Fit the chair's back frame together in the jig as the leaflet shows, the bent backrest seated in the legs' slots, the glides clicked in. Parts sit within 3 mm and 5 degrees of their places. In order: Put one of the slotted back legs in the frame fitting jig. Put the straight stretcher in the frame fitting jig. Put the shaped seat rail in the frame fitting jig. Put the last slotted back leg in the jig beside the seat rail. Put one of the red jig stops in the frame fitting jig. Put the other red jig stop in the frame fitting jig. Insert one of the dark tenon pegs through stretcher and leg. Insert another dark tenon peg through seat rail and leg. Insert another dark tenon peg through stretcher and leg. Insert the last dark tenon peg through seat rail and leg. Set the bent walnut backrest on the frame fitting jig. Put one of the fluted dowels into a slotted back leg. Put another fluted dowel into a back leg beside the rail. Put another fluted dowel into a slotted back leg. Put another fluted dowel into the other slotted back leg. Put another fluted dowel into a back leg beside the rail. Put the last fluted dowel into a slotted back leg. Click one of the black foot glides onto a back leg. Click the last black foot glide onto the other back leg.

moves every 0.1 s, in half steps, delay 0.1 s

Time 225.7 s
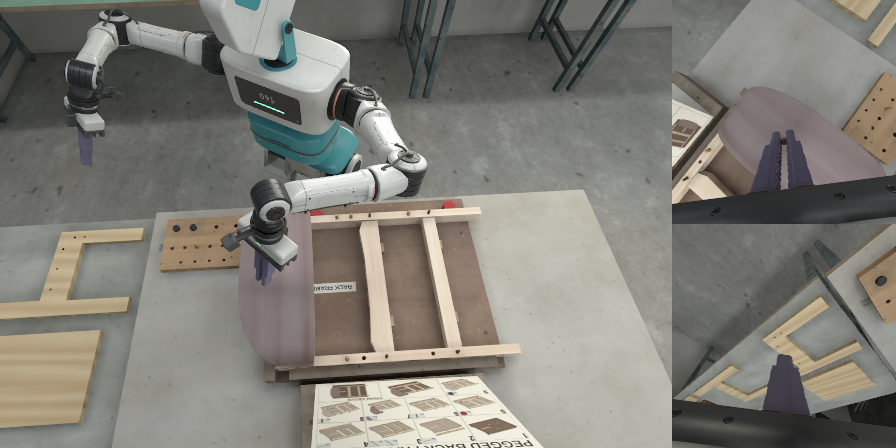C562 R323717420463587466567500426000e340677515 L468709324483596478420499560009e544664372

L608522434500460498500
L607528436498460498500
L605534437498460500500
L603542437500462500500
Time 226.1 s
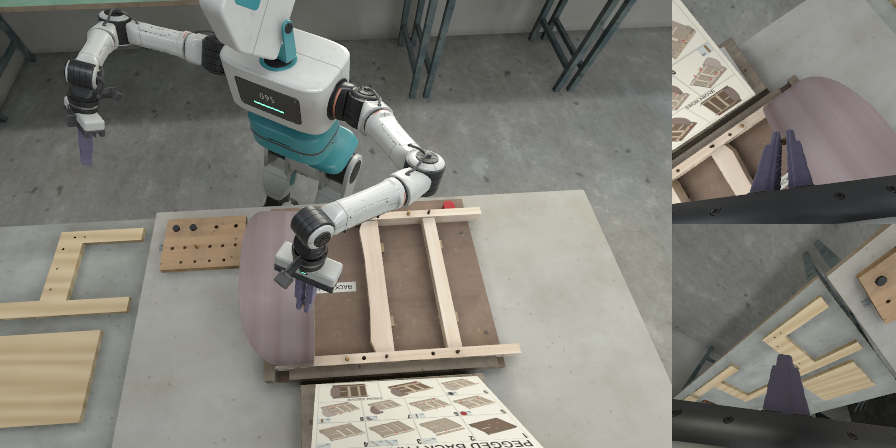C562 R323717420463587466567500426000e340677515 L488713311489596474407500536009e551667374

L599554440500464498500
L594564444498466498500
L585576449498468500500e518522504
L574586455498472500500
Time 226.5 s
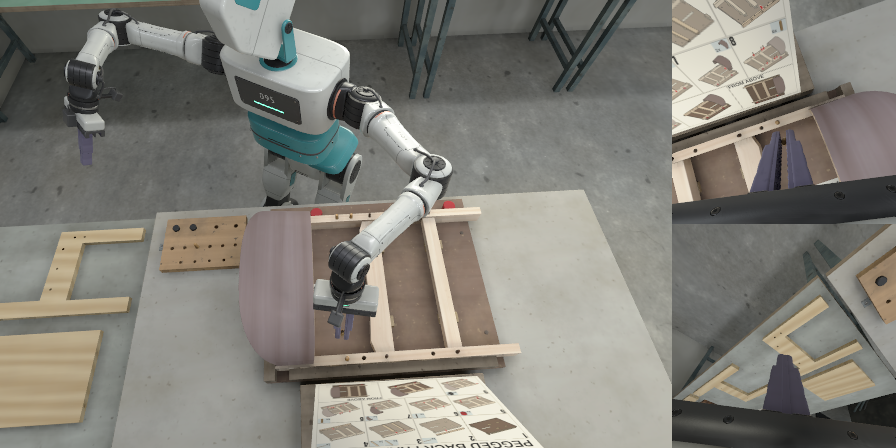C562 R323717420463587466567500426000e340677515 L512729297498596472400500507009e558674376

L555596465498478500500
L539598477498486500500
L524578487500492500500
L511550493500496500500
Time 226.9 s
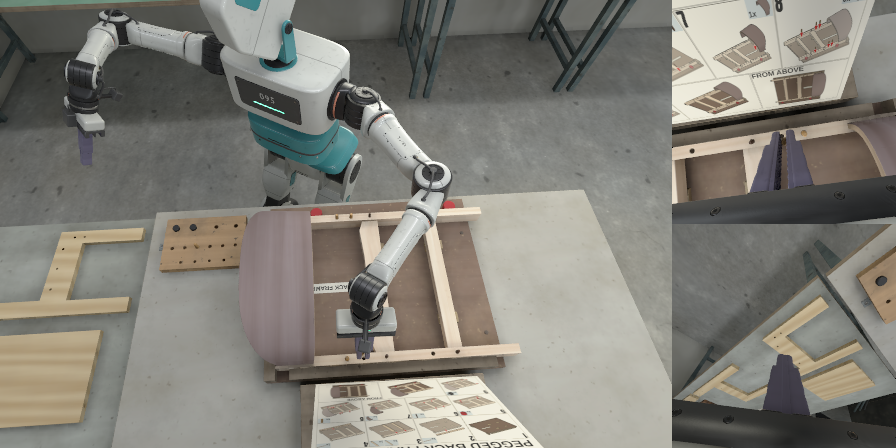C562 R323717420463587466567500426000e340677515 L521747292502596472400500495009e559680375

L503522496
L500506500
hold
hold
L502510500
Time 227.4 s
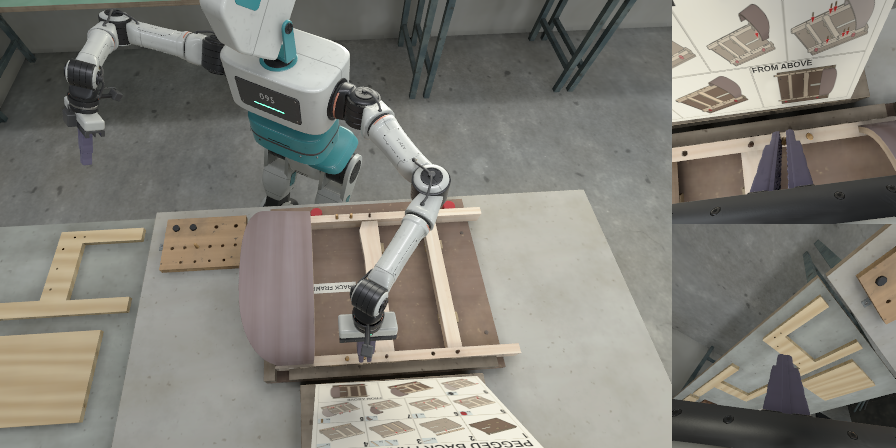C562 R323717420463587466567500426000e340677515 L522751291502596472400500494009e559682375

L502522502
L502524502
L502518502
L502514500
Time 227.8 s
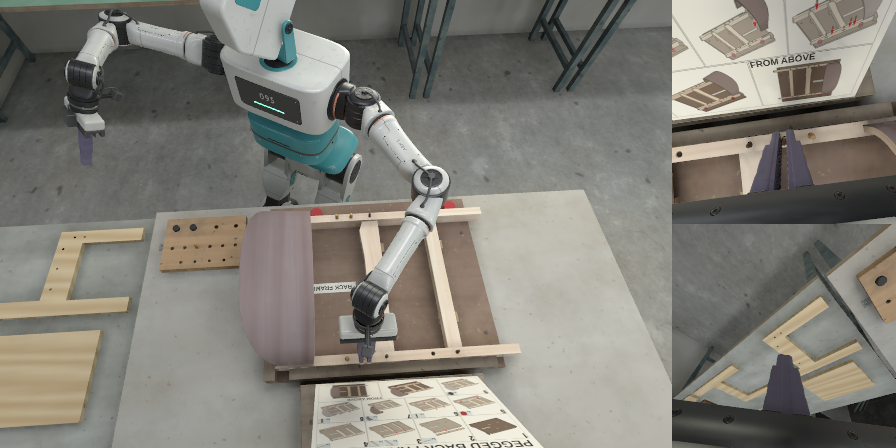C562 R323717420463587466567500426000e340677515 L522755291502596472400500494009e559683375

L502514500
L502516500500500500500
hold
hold
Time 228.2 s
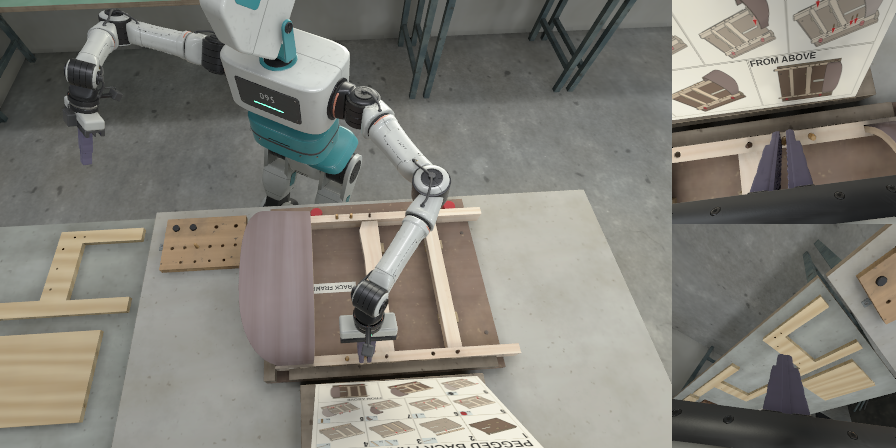C562 R323717420463587466567500426000e340677515 L522756291501596471400500494009e559684375

L500508500
L500502500500500500516
L500500500
hold
hold
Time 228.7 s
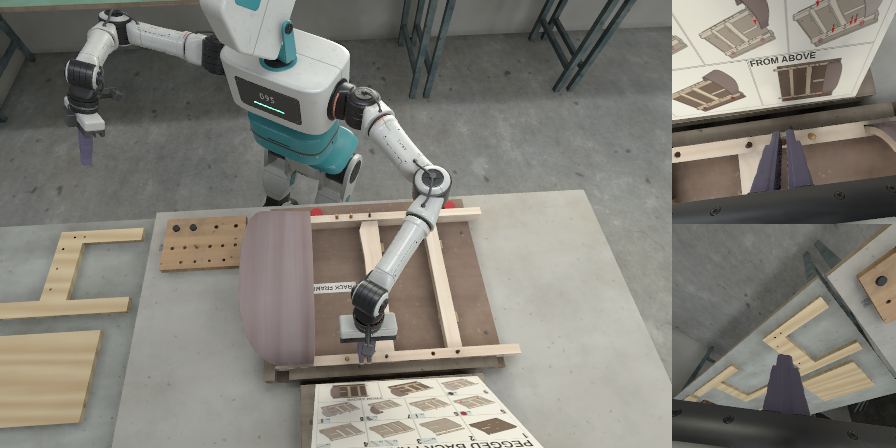C562 R323717420463587466567500426000e340677515 L522756291501596471400500494010e560684376

L500496500
L500480500
L500466498502500500500
L501474496512500500500
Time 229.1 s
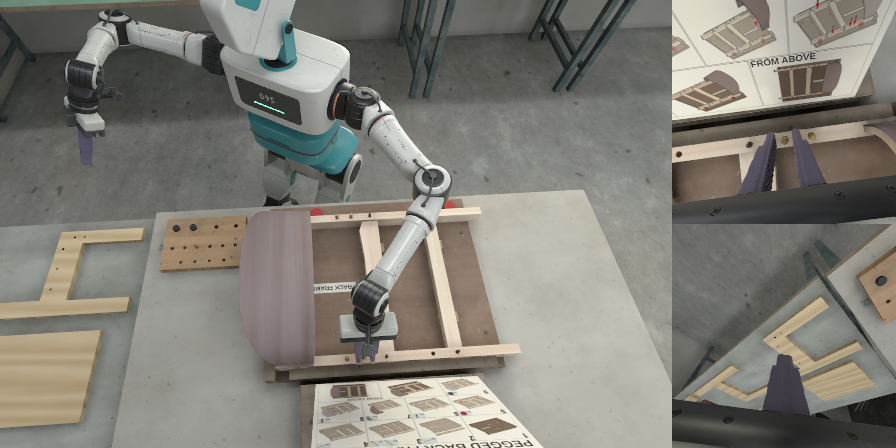C562 R323717420463587466567500426000e340677515 L522754291501596471400500494025e560683376

L501492494520500501500
L499500494520500501500
L499500496514500500500
hold
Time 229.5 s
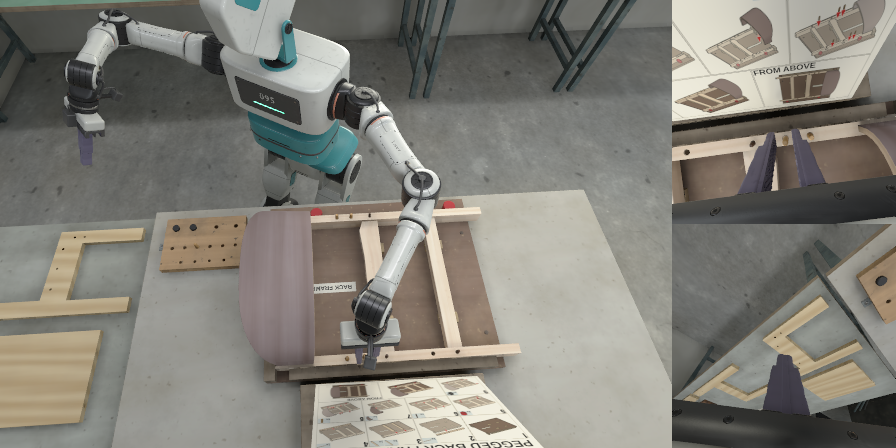C562 R323717420463587466567500426000e340677515 L523751290501598482400500494025e551682372

L500500498502500500500
hold
L500500500500500500476
hold
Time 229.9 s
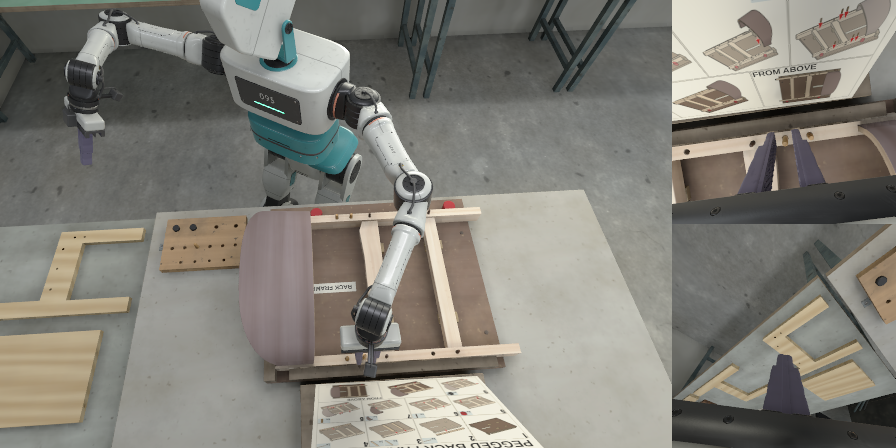C562 R323717420463587466567500426000e340677515 L522751290501599486400500494025e548682370

hold
hold
hold
hold
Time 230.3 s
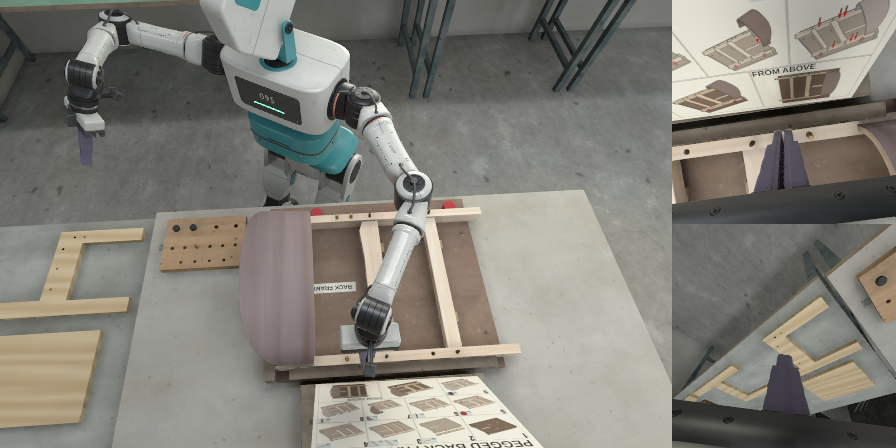C562 R323717420463587466567500426000e340677515 L522751290501599485400500494000e548682370

L500506500
L500514500
L502522500
L502526500
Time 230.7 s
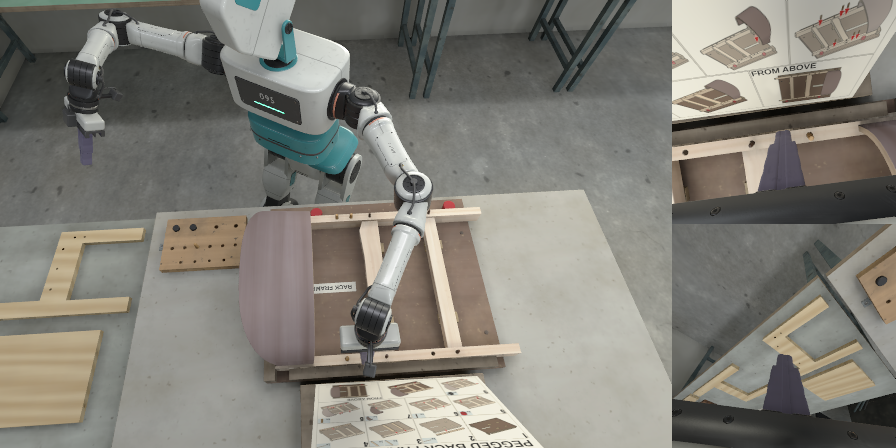C562 R323717420463587466567500426000e340677515 L522752290501599485400500494000e548683370

L504534503
L506544501
L508550501
L508554501
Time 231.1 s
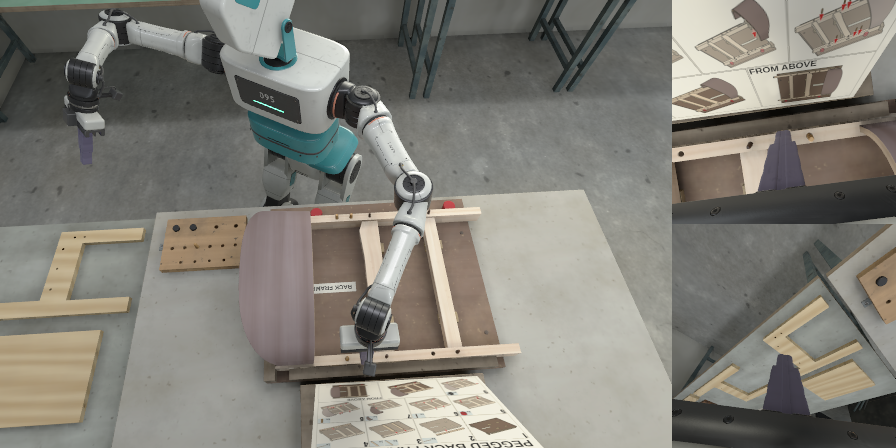C562 R323717421463587466567500426000e340677515 L522754290500599484400499494000e549684370

L508548501
L506540501
hold
hold
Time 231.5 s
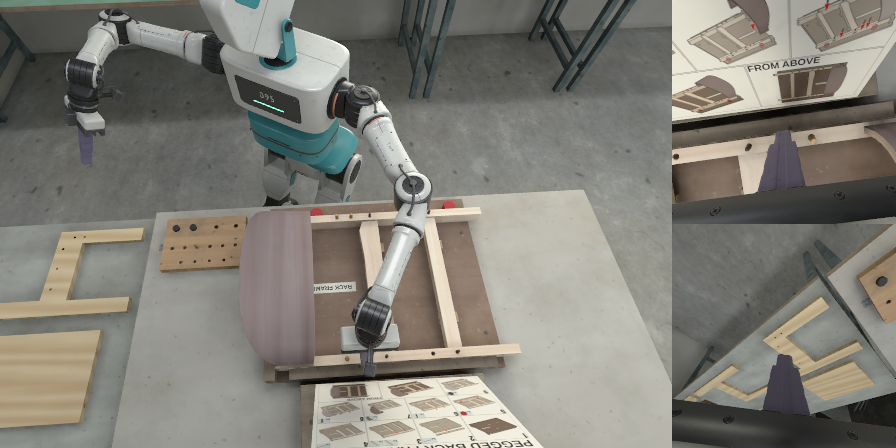C562 R323717421463587466567500426000e340677515 L522756290500599484400499494000e549685370

L504518501502500498500
L502492502500500500500
L491458507500504500500
L476424513498508502500
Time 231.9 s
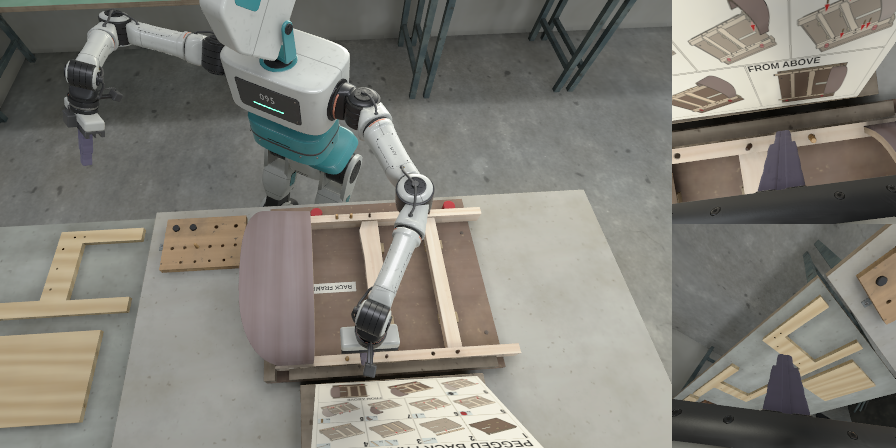C562 R323717420463587467567500426000e340677515 L522753291500599485400499495000e550683371

L452412528498518502500e513458510
L436418542498526502526
L423426550500530502500
L414436555500534502500
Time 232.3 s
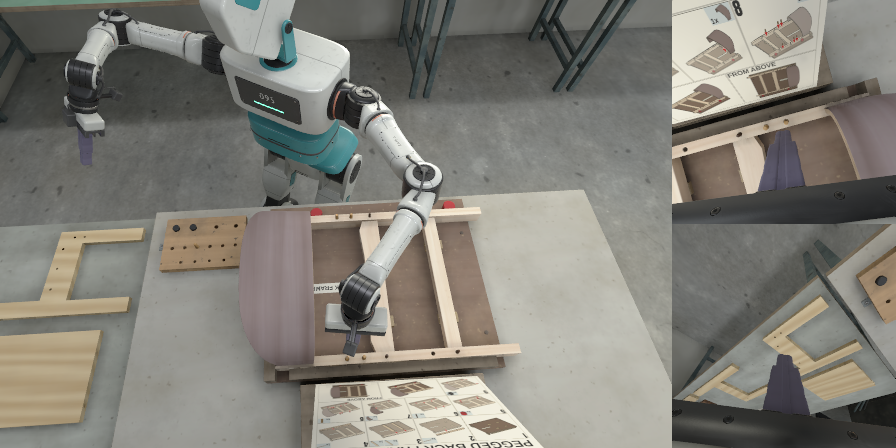C562 R323717420463587466567500426000e340676515 L511736297496598483400498510000e552677373

L407444560500536502500
L407450562500536502500
L405458564500538502500
L403462564498538502500
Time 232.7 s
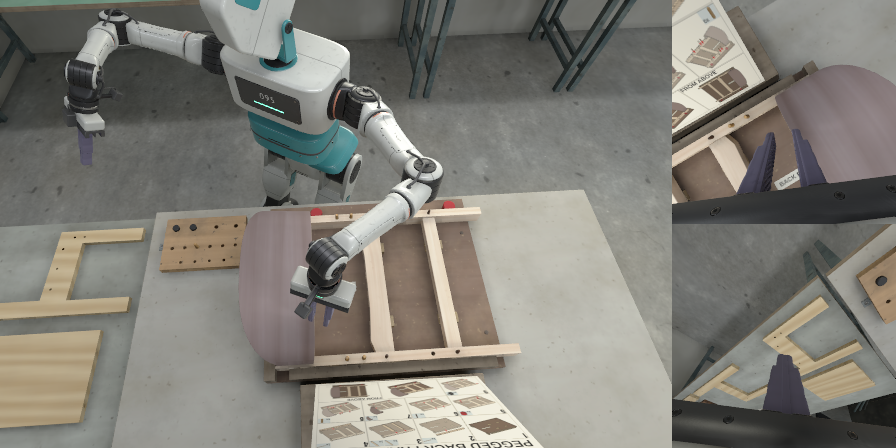C562 R323717420463587466567500426000e340676515 L488723312490598484408497540026e550671373

L403466564497538504500e471478494
L403470566499540504500e465478493
L402474568500540502500e457482490
L400478568500540502500e449484489
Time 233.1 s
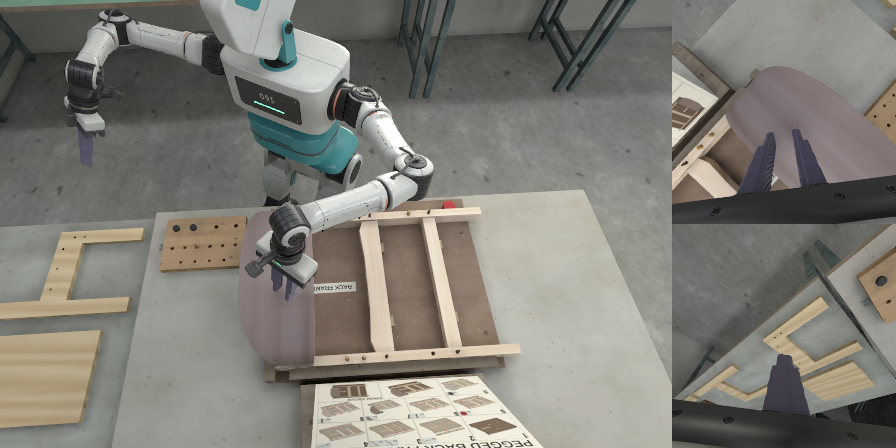C562 R323717420463587466567500426000e340677515 L470717325485598486422497562026e545668372

L398484567497540504500e447488491
L398490567497540504500e443490492
L400494568497540504500
L398498567499540504500
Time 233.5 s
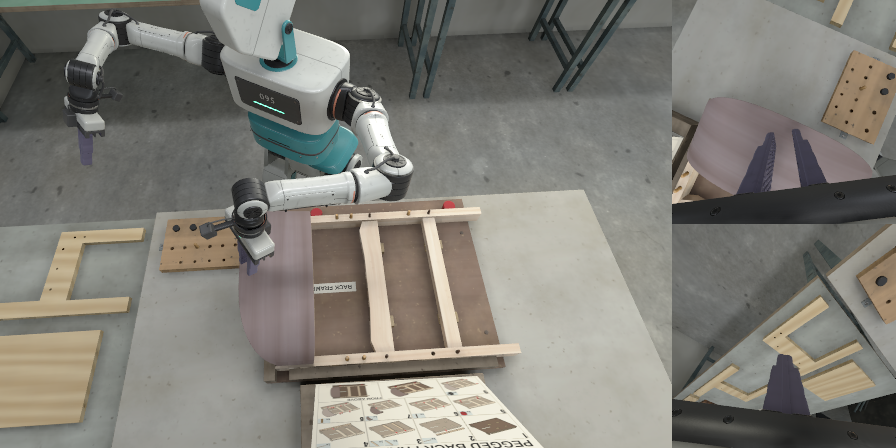C562 R323717420463587466567500426000e340677515 L447714340479597489444497583026e533665370

L400506569500540502500
L400514568498540502500
L400522568497540504500
L405530566497538504500
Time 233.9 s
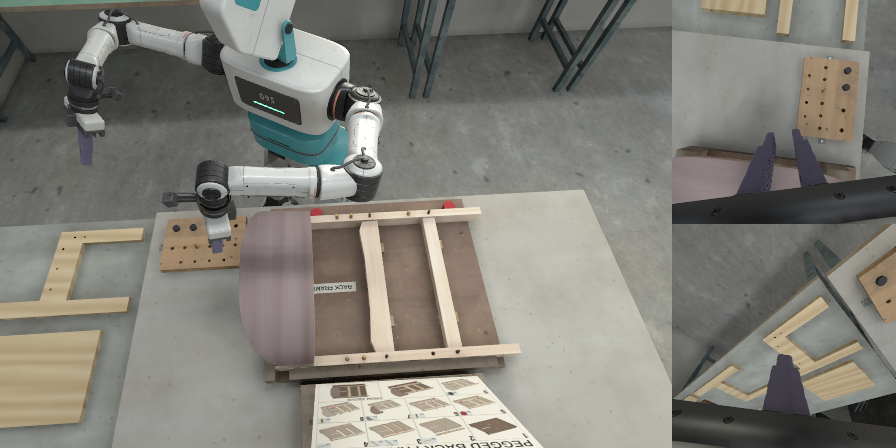C562 R323717420463587466567500426000e340677515 L425716355476597495472498596026e517665369

L409542563497536504500
L411554561497536504500
L418568556500534502500
L429582547500528502500
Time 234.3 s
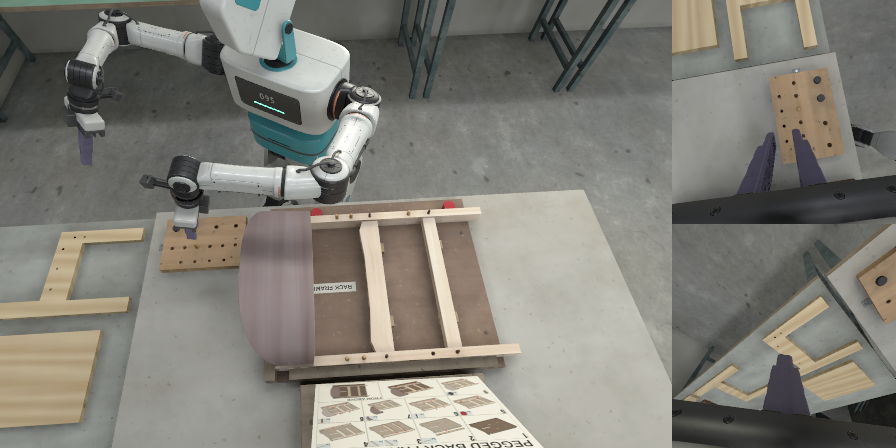C562 R323717420463587466567500426000e340677515 L405726370474596501500499600026e500669371

L442594539497522504500
L456602530497518504500e462546509
L469604522500514502500
L480598514500508502500
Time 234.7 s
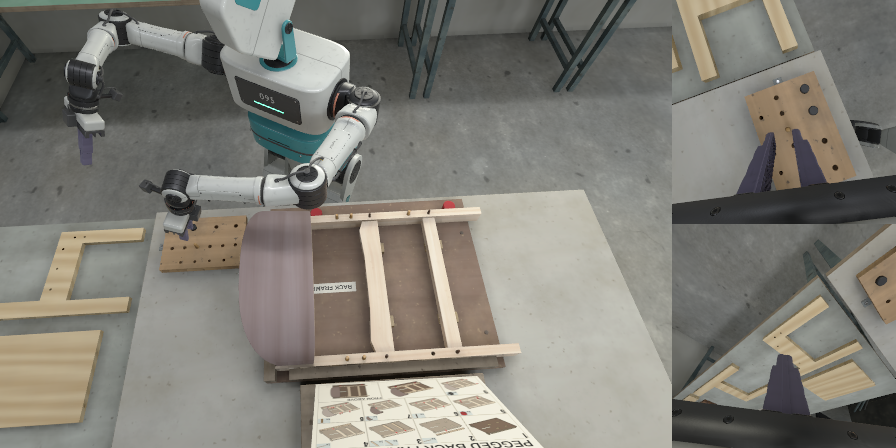C562 R323717420463587466567500426000e340676515 L393750378473596505518499598026e486682374

L489576507500504502500
L494548503
L498522502
L500506500
